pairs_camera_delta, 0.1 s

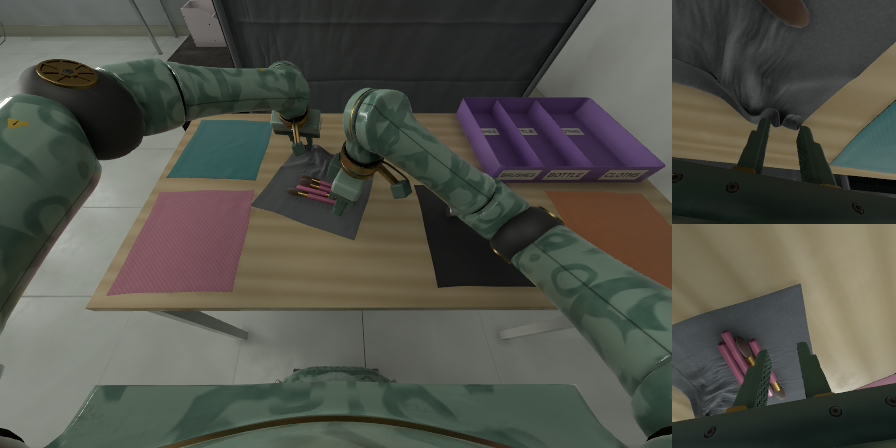R 12 -44 492, -21 46 86, -37 78 -51, 30. L -93 -230 637, 0 12 99, -100 -9 1, 30. Base. Head 0 57. Camera 464, 0 -54 -84

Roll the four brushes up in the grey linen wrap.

R: position x=+1 y=+19 z=-9 rotation rx=-0.3 ry=+0.0 rz=-0.1 grip=-3 | L: position x=-9 y=-2 z=-24 rotation rx=-0.2 ry=+0.0 rz=+0.0 | base forward=+0 left=+0 turn_left=+0.0 | head pan=-0.2 tilt=+0.0
